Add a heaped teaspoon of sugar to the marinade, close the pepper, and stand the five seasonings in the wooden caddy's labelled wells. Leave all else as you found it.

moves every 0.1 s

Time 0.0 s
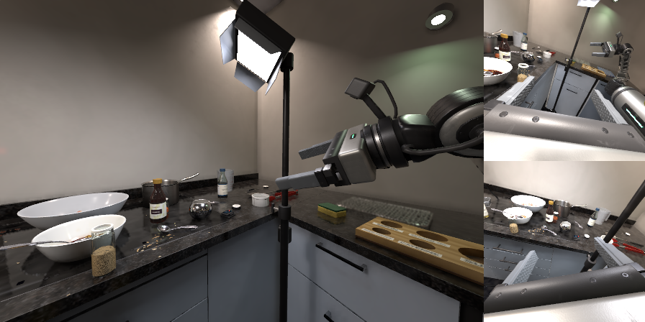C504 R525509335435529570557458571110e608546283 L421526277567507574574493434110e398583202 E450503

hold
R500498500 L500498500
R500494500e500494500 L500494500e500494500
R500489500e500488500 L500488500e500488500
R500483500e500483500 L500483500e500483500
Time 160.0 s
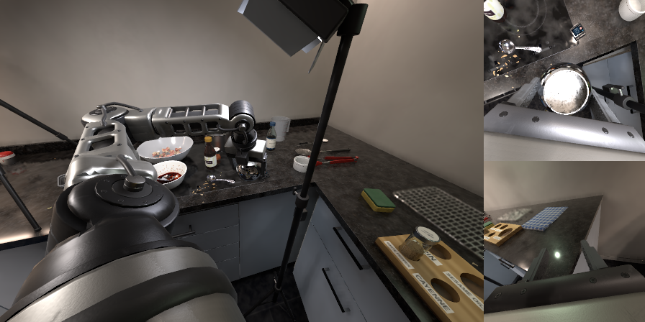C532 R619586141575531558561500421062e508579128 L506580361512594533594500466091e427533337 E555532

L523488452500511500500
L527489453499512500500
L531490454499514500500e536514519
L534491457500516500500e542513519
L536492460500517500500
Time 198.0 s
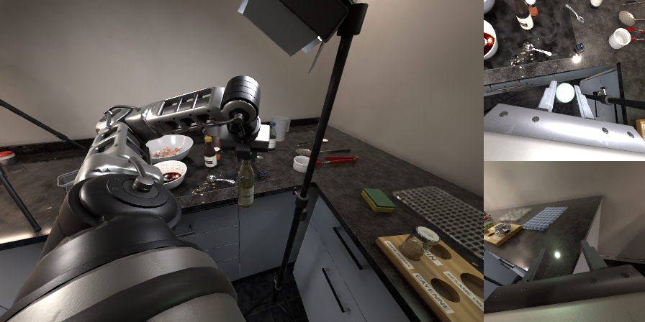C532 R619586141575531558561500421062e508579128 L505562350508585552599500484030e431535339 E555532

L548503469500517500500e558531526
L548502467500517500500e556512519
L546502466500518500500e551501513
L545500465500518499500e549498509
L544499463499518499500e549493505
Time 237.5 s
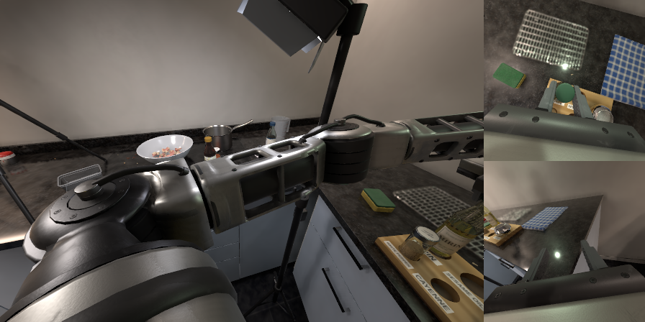C532 R619586141575531558561500421062e508579128 L636568313552585512521500402030e536531306 E555532

hold
hold
hold
hold
hold
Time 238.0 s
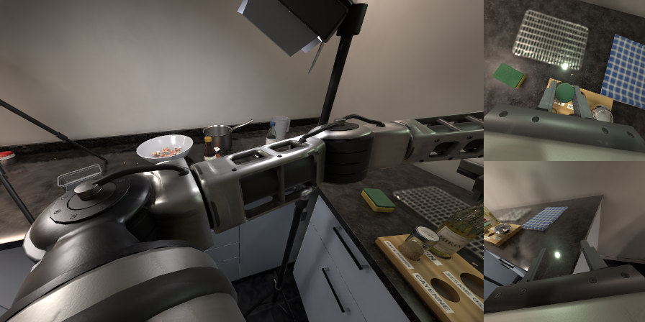C532 R619586141575531558561500421062e508579128 L636568313552585511521500402030e536531306 E555532

hold
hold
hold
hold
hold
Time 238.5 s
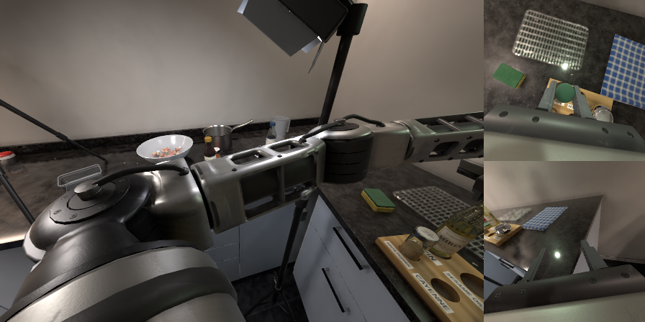C532 R619586141575531558561500421062e508579128 L636568313552585511521500402030e536531306 E555532

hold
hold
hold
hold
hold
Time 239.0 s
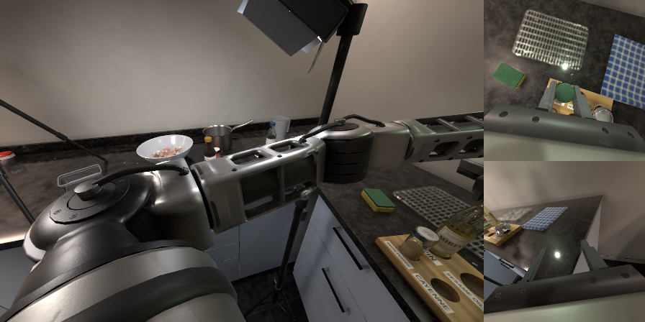C532 R619586141575531558561500421062e508579128 L636568313552585511521500402030e536531306 E555532

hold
L500499500
L501500500
L501501499
L500503499
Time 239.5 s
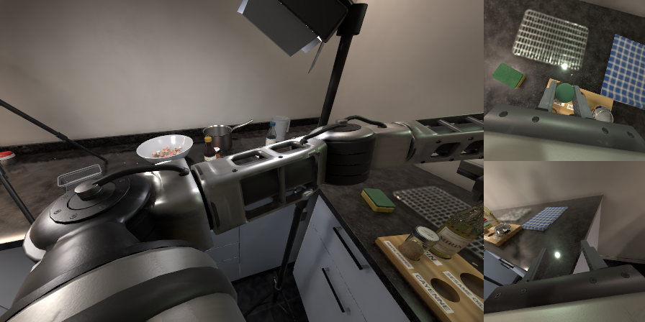C532 R619586141575531558561500421062e508579128 L637569313552585511521500402030e537531306 E555532

L500504500
L499504501
L499504500
L500503500
L500503500
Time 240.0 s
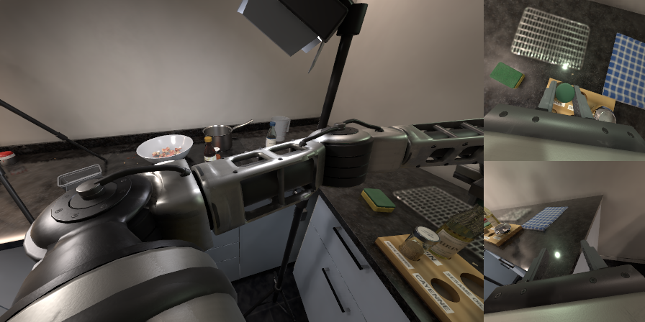C532 R619586141575531558561500421062e508579128 L637571313552585511521500402030e536533306 E555532

L500503499
L499504500
L499503500
L500502500
hold
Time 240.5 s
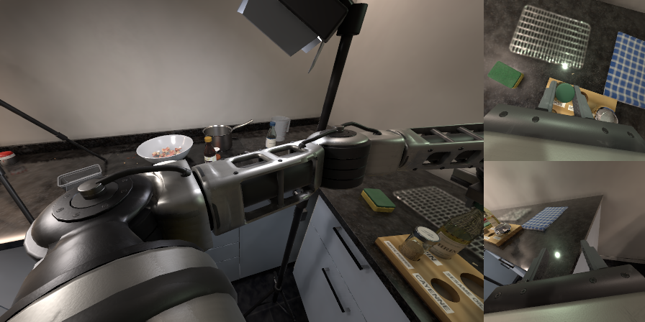C532 R619586141575531558561500421062e508579128 L637573313552585512521500402030e536534307 E555532

hold
hold
hold
hold
hold
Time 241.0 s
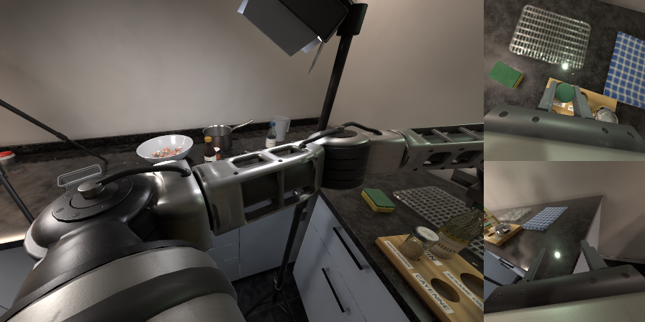C532 R619586141575531558561500421062e508579128 L637573313552585512521500402030e536534306 E555532

hold
hold
hold
hold
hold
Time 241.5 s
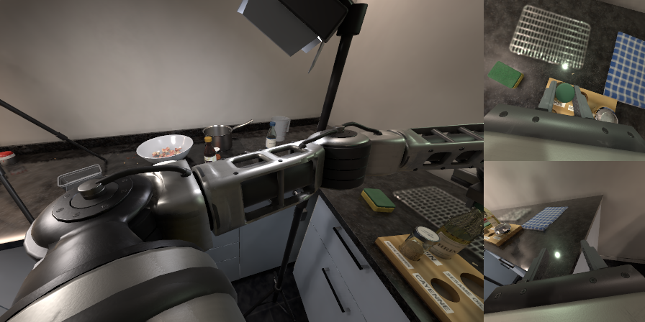C532 R619586141575531558561500421062e508579128 L637573313552585512521500402030e536534306 E555532

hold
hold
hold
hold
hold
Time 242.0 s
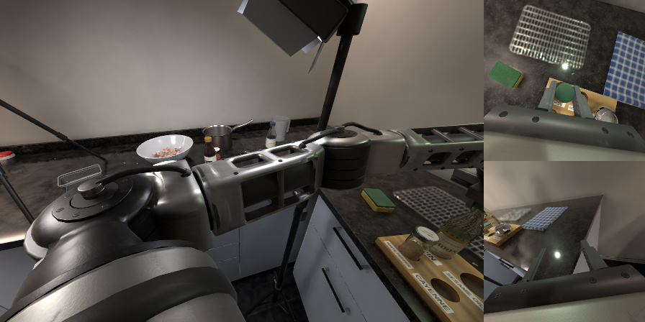C532 R619586141575531558561500421062e508579128 L637573313552585512521500402030e536534306 E555532

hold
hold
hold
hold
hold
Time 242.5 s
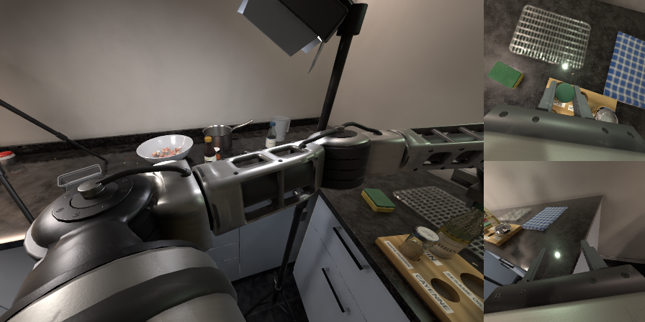C532 R619586141575531558561500421062e508579128 L637573313552585512521500402030e536534306 E555532

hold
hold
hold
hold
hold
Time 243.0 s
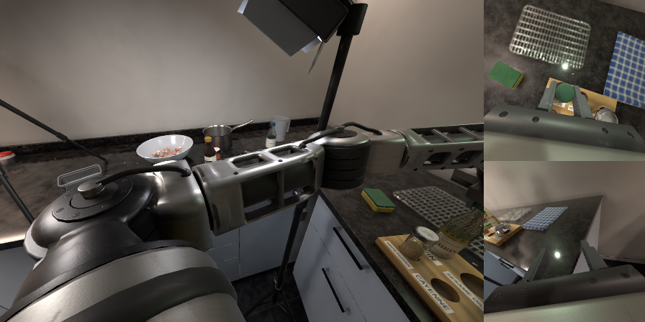C532 R619586141575531558561500421062e508579128 L637573313552585512521500402030e536534306 E555532

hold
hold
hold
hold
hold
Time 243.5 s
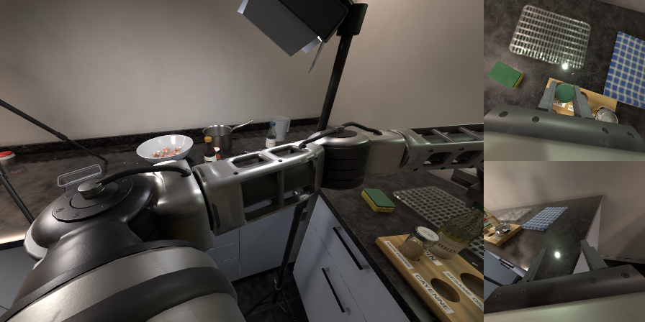C532 R619586141575531558561500421062e508579128 L637573313552585512521500402030e536534306 E555532

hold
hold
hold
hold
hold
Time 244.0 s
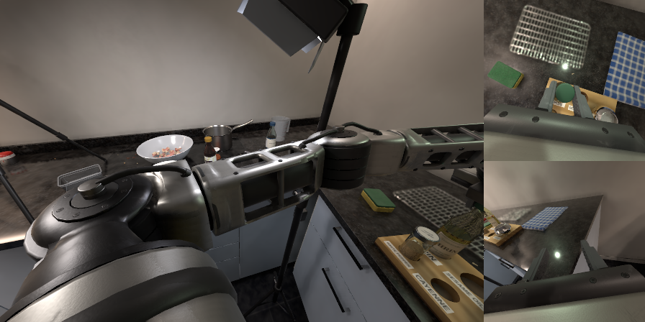C532 R619586141575531558561500421062e508579128 L637573313552585512521500402030e536534306 E555532

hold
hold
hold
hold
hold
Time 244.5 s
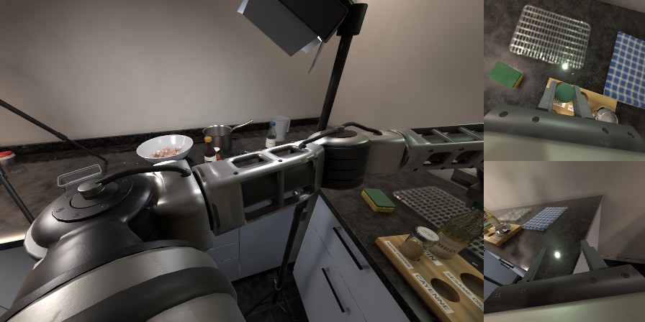C532 R619586141575531558561500421062e508579128 L637573313552585512521500402030e536534306 E555532

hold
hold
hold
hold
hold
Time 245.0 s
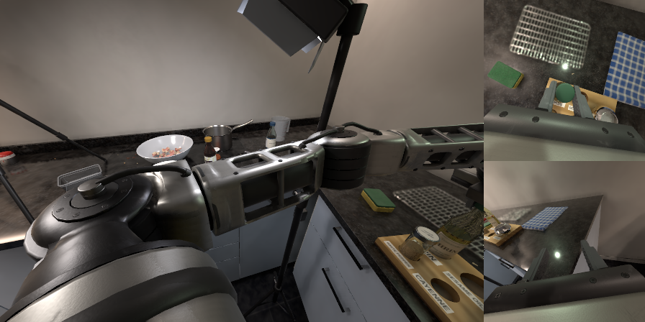C532 R619586141575531558561500421062e508579128 L637573313552585512521500402030e536534306 E555532

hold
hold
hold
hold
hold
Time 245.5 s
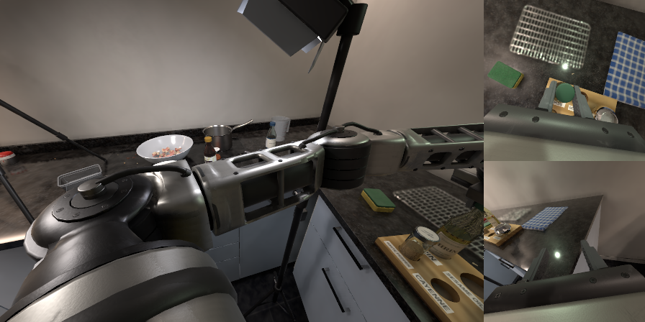C532 R619586141575531558561500421062e508579128 L637573313552585512521500402030e536534306 E555532

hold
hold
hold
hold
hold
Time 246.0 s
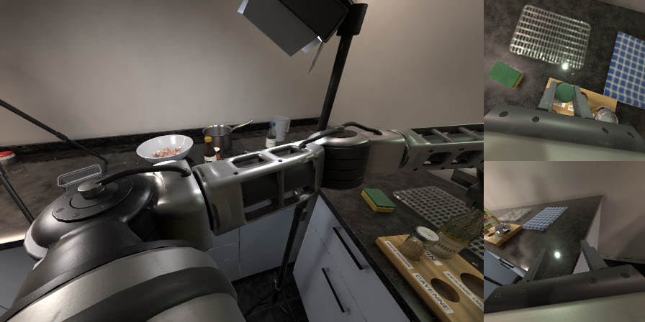C532 R619586141575531558561500421062e508579128 L637573313552585512521500402030e536534306 E555532

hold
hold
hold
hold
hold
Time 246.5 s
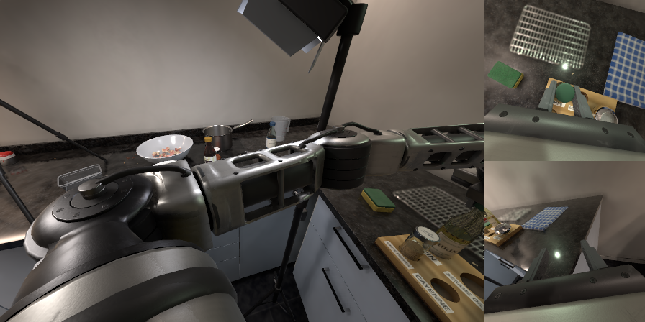C532 R619586141575531558561500421062e508579128 L637573313552585512521500402030e536534306 E555532

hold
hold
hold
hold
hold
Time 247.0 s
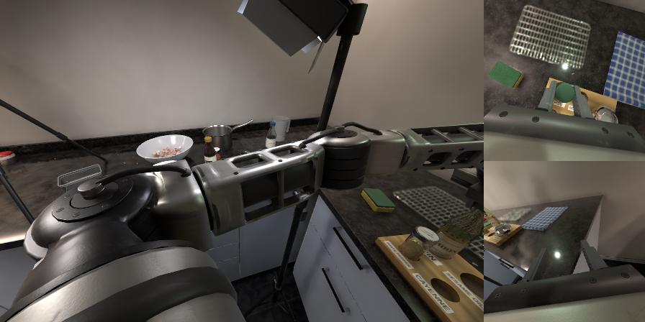C532 R619586141575531558561500421062e508579128 L637573313552585512521500402030e536534306 E555532

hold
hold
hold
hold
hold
